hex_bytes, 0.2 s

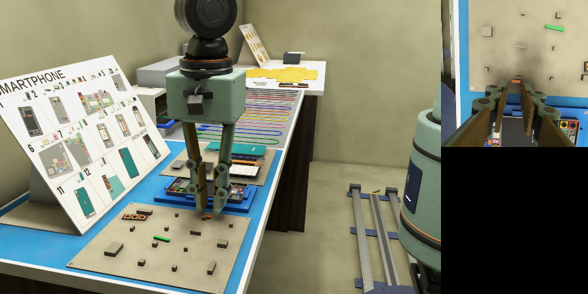R -23 342 647, 1 100 1, -94 1 34, 22. Camera 1181, 0 35 94, 100 1 0

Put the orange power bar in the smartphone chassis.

8178018467FD7FB81BDFF
